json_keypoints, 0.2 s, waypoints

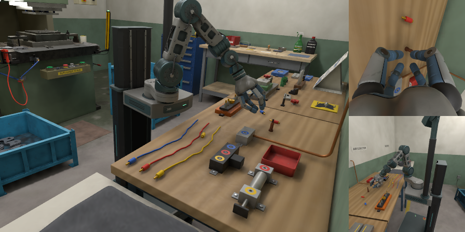R 517 231 100, 59 23 -78, 76 -49 43, 30, tips 0 -25 158, 25 0 158, 0 25 158, -25 0 158. Base. Camera 1023 -812 492, -66 65 -39, 68 73 5
{"arm": {"points": [446.8, 203.4, 192.8, 498.0, 243.7, 88.9, 536.4, 219.1, 110.5], "thumb": [0.0, -24.7, 158.0], "index": [24.6, 0.0, 157.6], "middle": [0.0, 24.8, 157.7], "ring": [-24.7, 0.0, 157.5]}, "base": [0.0, 0.0, 0.000]}

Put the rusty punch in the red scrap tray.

{"arm": {"points": [450.6, 195.5, 185.9, 506.1, 238.2, 85.3, 543.5, 214.6, 108.2], "thumb": [0.0, -24.6, 158.0], "index": [23.9, 0.0, 156.9], "middle": [0.0, 25.1, 157.0], "ring": [-24.1, 0.0, 156.9]}, "base": [-0.1, 0.0, 0.000]}
